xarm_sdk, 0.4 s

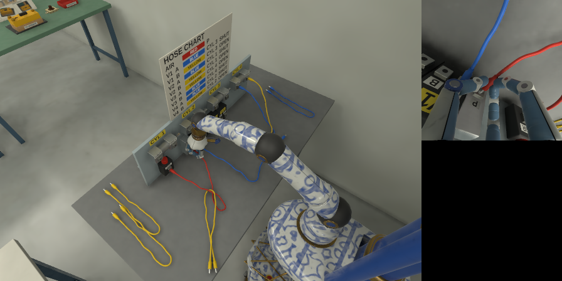R 671 29 66, 14 1 -99, -15 99 -1, 7, tips 0 -15 144, 8 7 142, -3 7 142. Base. Camera 191 523 1042, 38 -48 -79, -79 -62 0
arm.set_servo_cartesian([671.3, 28.6, 66.1, -179.4, 8.2, -171.5])
arm.set_gripper_position(40)
arm.move_thumb(0.0, -15.3, 143.8)
arm.move_index(8.0, 7.2, 142.4)
arm.move_middle(-3.4, 7.1, 141.8)
base.move(0.0, 0.0, 0.0)

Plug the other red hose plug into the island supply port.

arm.set_servo_cartesian([665.9, 28.5, 68.2, -179.2, 8.8, -171.3])
arm.set_gripper_position(0)
arm.move_thumb(0.0, 3.2, 133.1)
arm.move_index(-9.3, -5.8, 128.3)
arm.move_middle(11.6, -6.9, 127.8)
base.move(0.4, 0.0, 0.0)
